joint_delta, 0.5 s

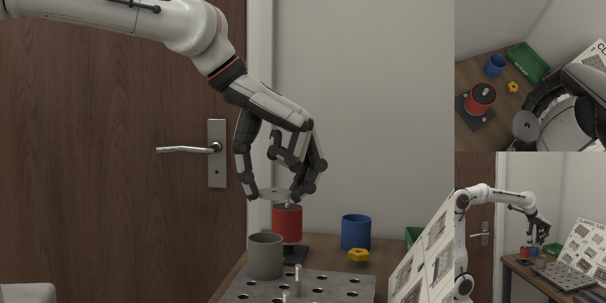R joints 6 -7 108 -8 49 -22, 595 -19 152, -1 -1 -100, 100 1 -1, 49, tips 22 30 176, 33 101 178, 9 100 178, -15 61 79, -31 59 72. Torso joints 363. Camera 457 -957 388, 6 98 -18, 100 -7 -1

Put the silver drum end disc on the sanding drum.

R489560438655558196485t501512498i499494499m500495498r500501500l501500501
